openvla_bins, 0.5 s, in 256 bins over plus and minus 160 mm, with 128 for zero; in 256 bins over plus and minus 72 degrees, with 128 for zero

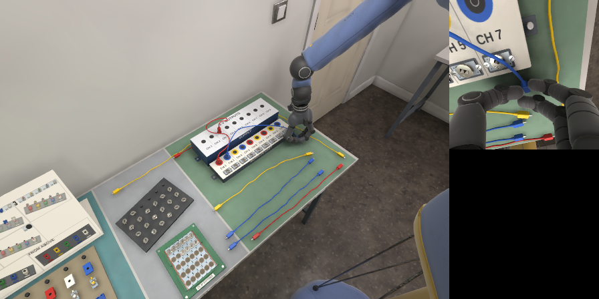R 345 -43 1165, 17 71 69, 93 -35 13, 0, tips 0 -12 159, 15 16 161, -15 -1 155. Base. Camera 921, -4 -61 -79

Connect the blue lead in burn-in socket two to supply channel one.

119 83 69 129 126 129 0 128 128 128 128 127 127 128 128 128 128 128 128
